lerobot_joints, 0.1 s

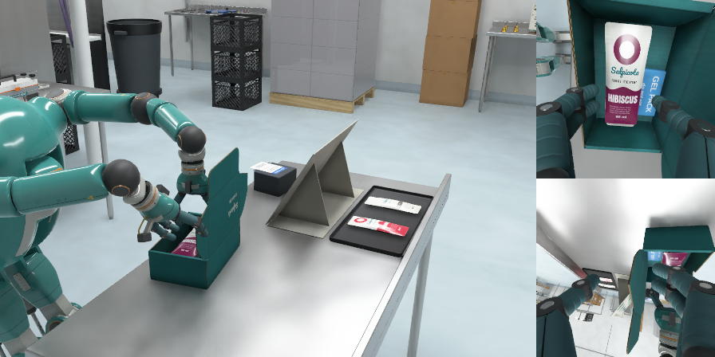R joints 91 68 -55 64 116 -71 -157, 668 -269 215, 33 57 -75, -94 24 -23, 67, tips 0 -42 145, 12 41 146, -12 41 147. L joints 116 21 -87 47 104 -85 -132, 598 -29 116, 1 -2 -100, 100 -3 1, 67, tips 0 42 145, 12 -41 147, -12 -41 147. Torso joints 438. Base. Camera 1084 -1325 797, -20 91 -37, 98 22 1
{"right_j1.pos": 91.4, "right_j2.pos": 68.4, "right_j3.pos": -55.3, "right_j4.pos": 63.9, "right_j5.pos": 116.2, "right_j6.pos": -70.6, "right_j7.pos": -156.6, "right_grip.pos": 53, "right_thumb_x.pos": 0.0, "right_thumb_y.pos": -42.3, "right_thumb_z.pos": 145.4, "right_index_x.pos": 11.5, "right_index_y.pos": 41.4, "right_index_z.pos": 146.5, "right_middle_x.pos": -11.5, "right_middle_y.pos": 41.4, "right_middle_z.pos": 146.6, "left_j1.pos": 115.8, "left_j2.pos": 20.6, "left_j3.pos": -86.6, "left_j4.pos": 46.6, "left_j5.pos": 104.3, "left_j6.pos": -84.9, "left_j7.pos": -132.2, "left_grip.pos": 53, "left_thumb_x.pos": 0.0, "left_thumb_y.pos": 42.5, "left_thumb_z.pos": 145.4, "left_index_x.pos": 11.5, "left_index_y.pos": -41.2, "left_index_z.pos": 146.8, "left_middle_x.pos": -11.5, "left_middle_y.pos": -41.1, "left_middle_z.pos": 146.7, "t1.pos": 438.0, "forward.pos": 0.0, "left.pos": 0.0, "turn_left.pos": 0.0}

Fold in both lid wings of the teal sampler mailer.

{"right_j1.pos": 91.4, "right_j2.pos": 68.3, "right_j3.pos": -55.4, "right_j4.pos": 63.9, "right_j5.pos": 116.1, "right_j6.pos": -70.6, "right_j7.pos": -156.6, "right_grip.pos": 53, "right_thumb_x.pos": 0.0, "right_thumb_y.pos": -41.8, "right_thumb_z.pos": 145.4, "right_index_x.pos": 11.5, "right_index_y.pos": 41.3, "right_index_z.pos": 146.5, "right_middle_x.pos": -11.5, "right_middle_y.pos": 41.5, "right_middle_z.pos": 146.7, "left_j1.pos": 116.2, "left_j2.pos": 27.0, "left_j3.pos": -84.7, "left_j4.pos": 54.6, "left_j5.pos": 106.2, "left_j6.pos": -83.0, "left_j7.pos": -119.1, "left_grip.pos": 53, "left_thumb_x.pos": 0.0, "left_thumb_y.pos": 42.5, "left_thumb_z.pos": 145.4, "left_index_x.pos": 11.5, "left_index_y.pos": -40.8, "left_index_z.pos": 146.8, "left_middle_x.pos": -11.5, "left_middle_y.pos": -40.7, "left_middle_z.pos": 146.8, "t1.pos": 438.1, "forward.pos": 0.1, "left.pos": 0.0, "turn_left.pos": 0.0}
